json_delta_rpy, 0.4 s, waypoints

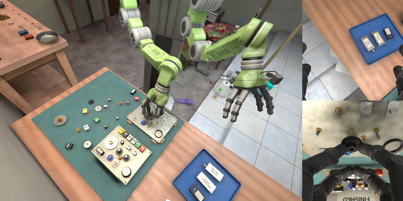R 536 128 918, 40 -13 -91, 31 95 0, 15, tips 18 -15 147, 18 16 147, -18 6 145, -18 -6 144. L 509 469 1120, 53 36 -77, 56 -83 0, 126, tips 18 74 147, 18 -74 147, -18 -74 147, -18 74 147. Base. Camera 886 219 1518, -58 -16 -80, -35 93 8

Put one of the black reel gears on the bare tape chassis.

{"right": {"position": {"x": 0.3, "y": 0.1, "z": -6.2}, "grip": 0.00, "thumb": {"thumb_x": 0.1, "thumb_y": 8.1, "thumb_z": -3.1}, "index": {"index_x": 0.0, "index_y": -12.0, "index_z": -5.0}, "middle": {"middle_x": 0.0, "middle_y": -4.9, "middle_z": -1.9}, "ring": {"ring_x": 0.0, "ring_y": 4.0, "ring_z": -1.7}}, "left": {"position": {"x": 0.3, "y": 0.3, "z": -0.2}}, "base": {"forward": 0.2, "left": 0.1, "turn_left": 0.0}}
